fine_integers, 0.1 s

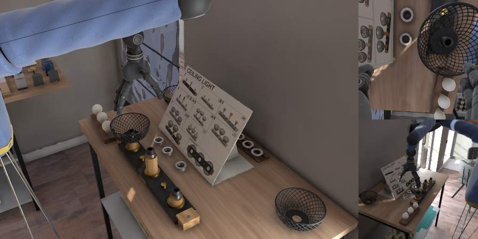R 632 1 189, 0 0 -100, -100 -1 0, 152, tips 0 -92 176, 15 91 178, -15 91 178. Base. Camera 179 -1085 877, 42 72 -55, 86 -51 -2
63175,90,18885,-22332,22073,-25,15230,0,-9229,17648,1517,9059,17805,-1517,9055,17842,0,0,0

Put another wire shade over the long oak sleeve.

67551,3235,18769,-23176,21139,-18,15230,0,-9221,17652,1517,9097,17813,-1517,8992,17868,-1,0,-1
